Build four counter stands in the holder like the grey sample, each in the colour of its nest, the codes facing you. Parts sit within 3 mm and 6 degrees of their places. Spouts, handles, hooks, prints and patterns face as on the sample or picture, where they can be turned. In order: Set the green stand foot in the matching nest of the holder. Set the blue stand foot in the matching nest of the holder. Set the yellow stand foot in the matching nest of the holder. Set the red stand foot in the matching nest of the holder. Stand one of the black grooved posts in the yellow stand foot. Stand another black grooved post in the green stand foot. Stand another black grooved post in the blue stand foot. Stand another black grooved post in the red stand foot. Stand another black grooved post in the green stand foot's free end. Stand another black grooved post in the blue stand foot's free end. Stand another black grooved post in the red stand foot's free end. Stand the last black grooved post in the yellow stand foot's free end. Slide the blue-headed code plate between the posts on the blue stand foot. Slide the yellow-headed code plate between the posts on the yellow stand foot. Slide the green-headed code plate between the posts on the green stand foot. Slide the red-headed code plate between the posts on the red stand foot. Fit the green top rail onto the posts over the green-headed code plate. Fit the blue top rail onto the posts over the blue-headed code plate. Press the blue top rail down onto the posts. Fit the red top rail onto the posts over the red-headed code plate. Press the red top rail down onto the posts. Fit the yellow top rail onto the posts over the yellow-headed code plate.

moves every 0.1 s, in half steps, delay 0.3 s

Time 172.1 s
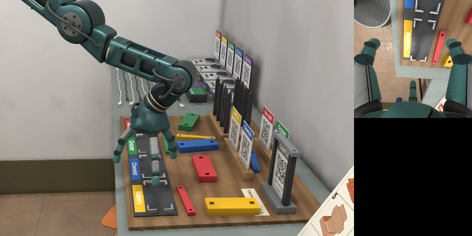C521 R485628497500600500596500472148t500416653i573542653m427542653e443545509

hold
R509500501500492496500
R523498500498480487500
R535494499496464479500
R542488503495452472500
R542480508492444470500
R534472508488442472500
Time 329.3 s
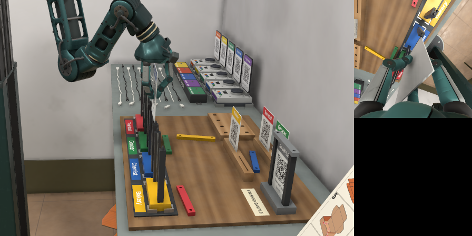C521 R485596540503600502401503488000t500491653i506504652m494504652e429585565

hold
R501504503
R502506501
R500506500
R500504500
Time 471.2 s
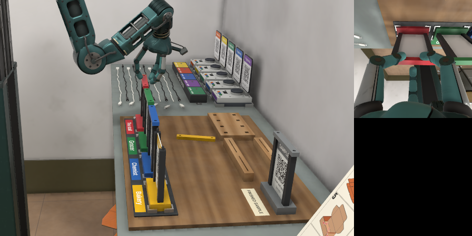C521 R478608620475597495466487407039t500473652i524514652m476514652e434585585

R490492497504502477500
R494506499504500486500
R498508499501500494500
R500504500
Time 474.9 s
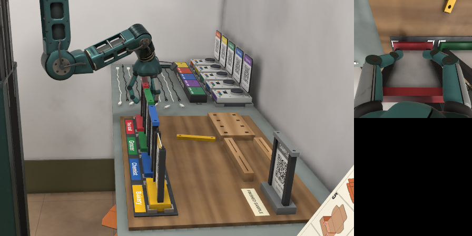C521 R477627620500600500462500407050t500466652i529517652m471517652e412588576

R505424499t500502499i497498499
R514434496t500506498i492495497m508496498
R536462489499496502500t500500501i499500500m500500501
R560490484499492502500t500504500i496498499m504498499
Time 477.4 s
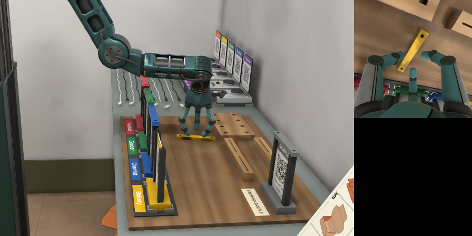C521 R521646597500600500493500400043t500470652i525515653m474515652e454577578

R500514500t500508500i492496500m507496500
R500508500t500512500i489494500m510494500
Rt500512500i493496500m510494500
Rt500505500i495497500m504497500
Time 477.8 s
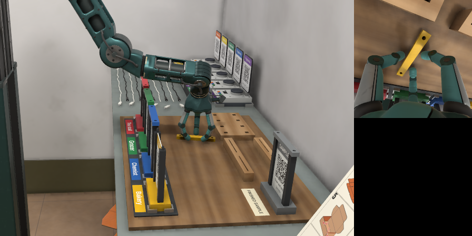C521 R521651597500600500493500400041t500471652i524514653m475515652e455577578

Rt500502499i497498499m503498499
Rt500506497i491495496m507496496
Rt500511495i486492492m513493493
R498498499t500515493i483490490m516491491
R499484490i484491491
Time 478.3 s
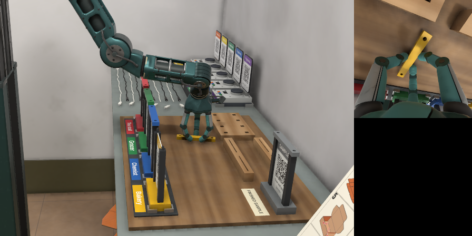C521 R521651597500600500493500400026t500478653i518511654m481511653e455577578

R499466474500502500500i486491493m513492494
R498446448502508501500t500514494
R496434426502514501500m512492494
R496428415500524500500
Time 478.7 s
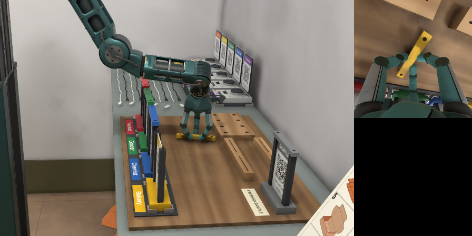C521 R520649595500600500493500400022t500479653i516509652m484509651e455577578

R495426412499532502500
R493426411499542502500i487491493m512492494
R493426411497550501500i487491493m512492494
R490430409497554501500i487491493m512492494
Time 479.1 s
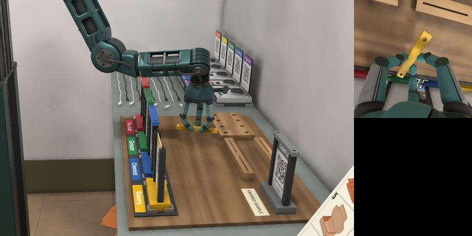C521 R520634579500600501479501402022t500479653i516509652m484509652e451579572

R485434406500554500500i487490493m512491494
R478442402500556500500i487490493m511491494
R470450400499556502500i487490493m511491494
R460460401499554502500i488490492m511491493
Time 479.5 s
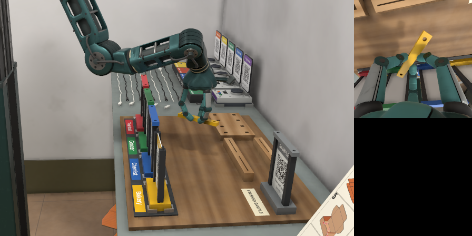C521 R517619559500600500444500417022t500479653i516509652m484509652e448580566

R454468400497554501500t500515493i488490492m511491493
R448474398497552501500i488490492m511491493
R445478399498548499500i488490493m511491494
R444482401500540500500i488489493m511491494
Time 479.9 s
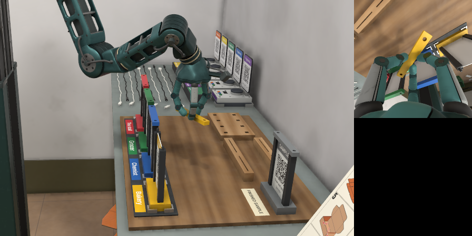C521 R510608537500600501415500447022t500479653i515509652m484509652e445580559

R446484402499532502500i488489493m510490494
R453490413499520502500i489489493m510490494
R460498429497512501500i489489493m510490494
R472508452i489489493m510490494
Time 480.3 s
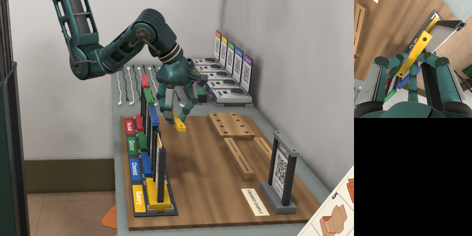C521 R498604515500600501402500478022t500479653i516509652m484509652e440580552

R484516472i489489493m510490494
R493512489500500500500i489489493m510490494
Ri489489493m510490494
Ri489489493m510490494
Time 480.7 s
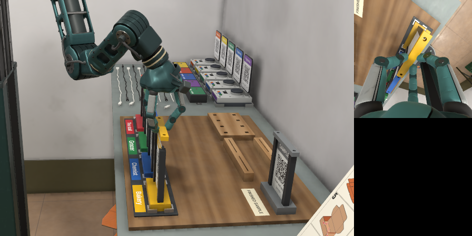C521 R490604501500600500401500486022t500479653i516509652m484509652e438578546

Ri489488493m510490494
Ri490488494m509490494
Ri490488494m509490494
R500502500i490488494m509490495
R503504499501500498500i489488493m509490494
R504506498501500494500i490488493m509490494
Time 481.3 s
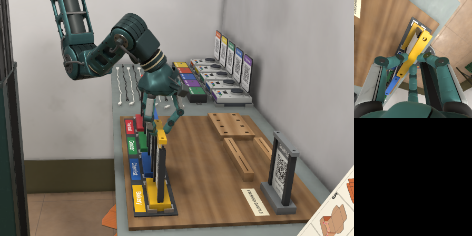C521 R489605501500600500401500487022t500479653i516509652m484509652e437578545

R503506499i490488493m509490494
R500506500i490488494m509490495
R500506500i490488494m509490495
R500508500i490488494m508490495
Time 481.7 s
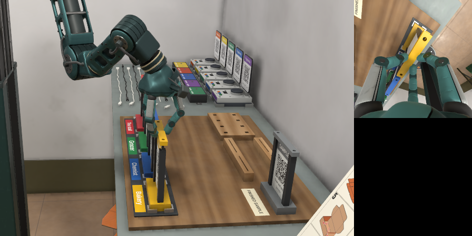C521 R490606500502600500401502487022t500479653i516509652m484509652e436578546

R500508500i490488493m509489494
R500508500i490488493m509489494
R500510500t500516493i490488494m508489495
R500510500i491488494m508489495
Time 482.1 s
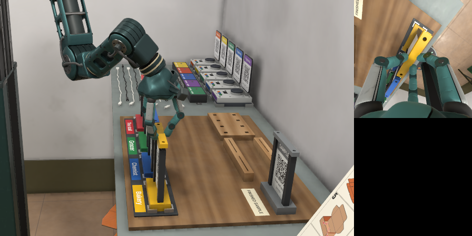C521 R490608500503600500401503487022t500479653i516509652m484509652e436579546

R499508502i491488494m508489495
R497508501i491488494m508489495
R498508499i491487494m508489495
R500510500i491487494m508489495
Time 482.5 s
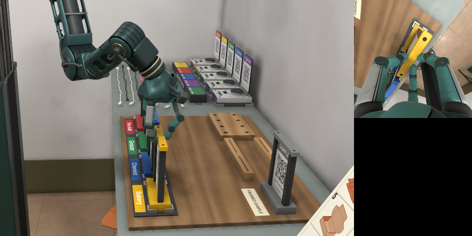C521 R490609500503600500401503487022t500479653i516509652m484509652e435579547

Ri491487494m508489495
Ri491487494m508489495
Ri491487494m507489495
Ri491488494m507489495
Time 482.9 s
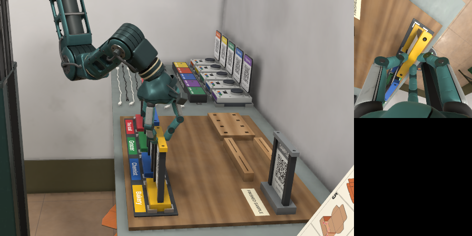C521 R490610500503600500401503487022t500479653i516509652m484509652e435579547

R499508502t500512495i493492496m506493497
R497504501t500504498i498497499m502497499
R497502501t500499500i501500500m499500500
R499502502t500499500m499501500
Rt500499500i502501500m498501500
Rt500498500i502501500m498501500
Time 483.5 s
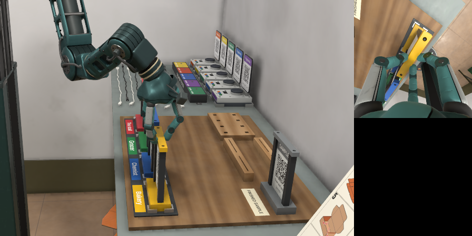C521 R490610500503600500401503487023t500479653i516509652m484509652e435579547

R499498502t500495500i506504500m495503500
R502480501t500493499i508504500m493504500
R509462501t500496499i506503500
R535456504
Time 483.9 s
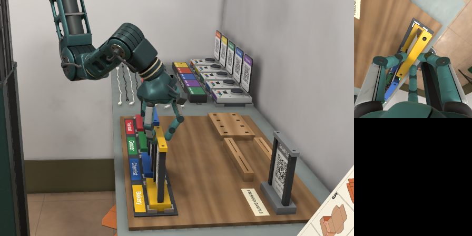C521 R490610500503600500401503487027t500476653i518510653m482510652e435579547

R562458508t500499500i503502500m497502500
R581464512t500493500i507504500m493504500
R585468512t500488500i511507500m489506500
R567476511t500484500i514508500m486508500
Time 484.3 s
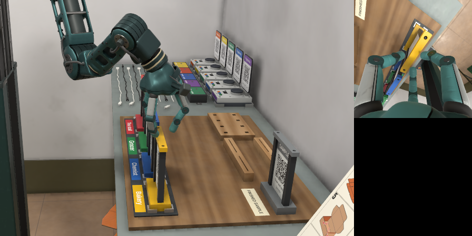C521 R493603501503600500401503487041t500471652i525514653m476514652e438577545

R543484506t500483500i516509500m484509500
R520490502t500487500i512507500m488507500
hold
R499500502
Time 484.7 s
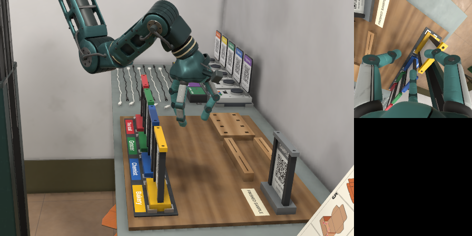C521 R509597503502600500401502487064t500459652i535520653m466520652e449571541

hold
hold
hold
hold
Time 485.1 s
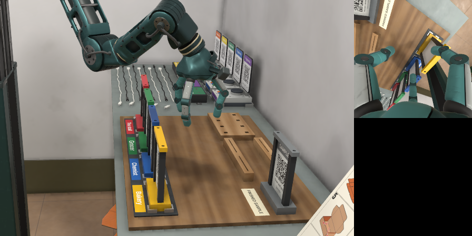C521 R512595504503600500401503487090t500447652i546527653m454526652e451570541

hold
hold
hold
hold
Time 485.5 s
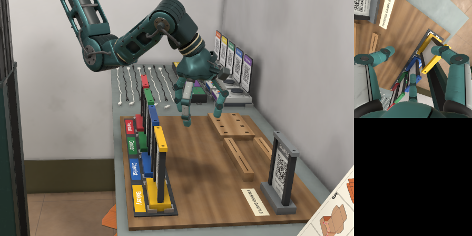C521 R512596504503600500401503487090t500446652i546527653m454527652e451570541

hold
hold
hold
hold
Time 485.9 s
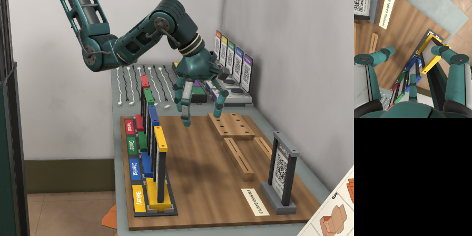C521 R512596504503600500401503487090t500446652i546527653m454527652e451570541

hold
hold
hold
hold
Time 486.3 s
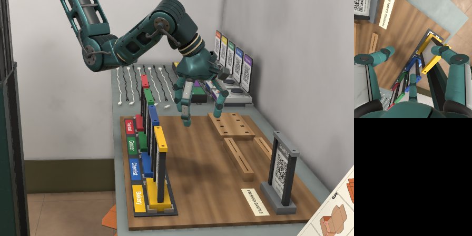C521 R512596504503600500401503487090t500446652i546527653m454527652e451570541

done
